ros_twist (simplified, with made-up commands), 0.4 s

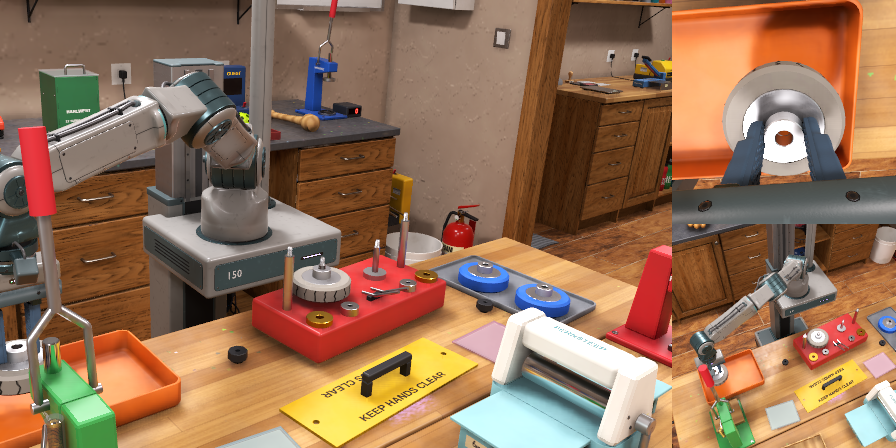R 428 -561 106, 0 0 -100, 3 -100 0, 31. Base. Camera 1319 -788 599, -72 61 -33, 63 77 7

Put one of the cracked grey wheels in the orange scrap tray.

twist: {linear: {x: 0.005, y: -0.010, z: -0.017}, angular: {x: 0.01, y: 0.00, z: -0.01}}
gripper: {position: 0.000}
cmd_vel: {linear: {x: 0.000, y: 0.000}, angular: {z: 0.000}}
